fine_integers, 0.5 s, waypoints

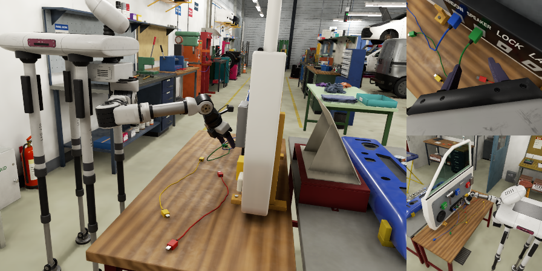R 773 -141 143, 41 45 -80, 74 -67 0, 62. Base. Camera 911 -1401 546, -18 94 -28, 98 20 4
77319,-14116,14272,-25167,-11206,-8472,6197,0,0,0

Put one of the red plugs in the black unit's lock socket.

75030,-16497,11363,-21106,-16199,-7061,6201,-6,2,1
